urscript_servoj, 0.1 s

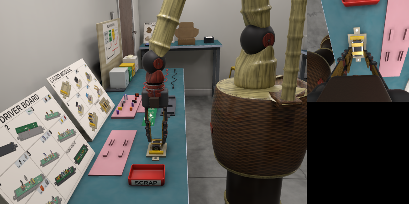R joints -25 9 43 105 1 23 -63, 432 188 874, 0 1 -100, 100 -6 0, 39. Torso joints 261. Camera 394 1150 1339, 4 -94 -33, -100 -3 -4
servoj([-0.4314, 0.1615, 0.7522, 1.8258, 0.0183, 0.3938, -1.0979])
rq_move(179)
set_torso([0.261])

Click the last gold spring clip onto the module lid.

servoj([-0.4328, 0.1813, 0.7613, 1.8144, 0.0176, 0.3793, -1.0959])
rq_move(196)
